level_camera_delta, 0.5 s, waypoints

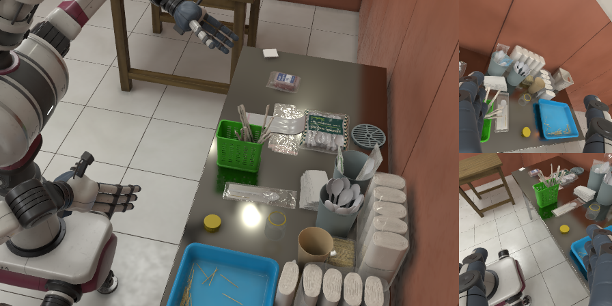R -235 916 788, 41 55 73, 84 8 -53, 126, tips 0 -75 145, 23 74 147, 0 74 147, -23 74 147. L 15 814 1205, 76 35 -55, -35 -50 -79, 126, tips 0 76 145, 23 -74 147, 0 -74 147, -23 -74 147. Camera 1272, 4 72 70, 100 -5 0

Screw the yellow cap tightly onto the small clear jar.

R500500500 L555459368472516492500
